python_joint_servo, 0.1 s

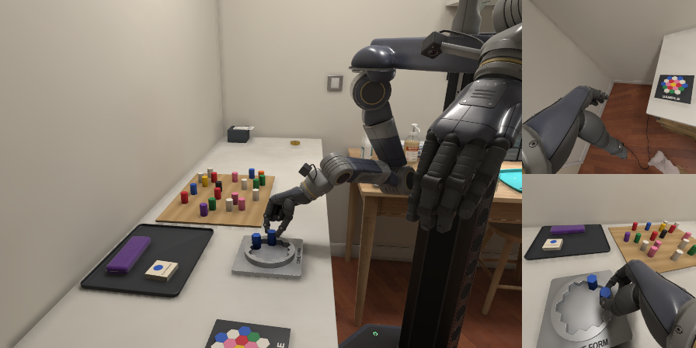R joints 46 -20 -50 119 -47 -70 88, 417 -237 53, 51 11 -85, 21 -98 0, 9, tips 15 31 125, 15 64 126, 7 45 63, -10 43 56, -22 42 51. L joints 44 88 -52 89 62 -98 33, 559 241 353, 0 0 -100, -100 0 0, 96, tips 15 12 123, 21 -106 124, 4 -106 125, -13 -107 122, -28 -104 102. Torso joints 601. Base. Camera 957 401 522, -58 -74 -34, -79 62 -1
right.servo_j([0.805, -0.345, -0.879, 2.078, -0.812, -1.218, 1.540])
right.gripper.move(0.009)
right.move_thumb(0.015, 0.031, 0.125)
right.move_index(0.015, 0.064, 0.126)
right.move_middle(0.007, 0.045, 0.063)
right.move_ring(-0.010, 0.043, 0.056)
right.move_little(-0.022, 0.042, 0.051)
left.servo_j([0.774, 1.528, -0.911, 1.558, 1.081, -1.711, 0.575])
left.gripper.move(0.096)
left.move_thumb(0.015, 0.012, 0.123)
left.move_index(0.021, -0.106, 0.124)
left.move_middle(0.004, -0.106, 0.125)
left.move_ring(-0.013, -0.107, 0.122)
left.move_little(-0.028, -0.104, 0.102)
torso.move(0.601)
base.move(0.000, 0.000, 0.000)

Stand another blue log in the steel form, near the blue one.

right.gripper.move(0.012)
right.move_thumb(0.015, 0.028, 0.125)
right.move_index(0.015, 0.067, 0.126)
right.move_middle(0.007, 0.045, 0.064)
right.move_little(-0.021, 0.041, 0.051)
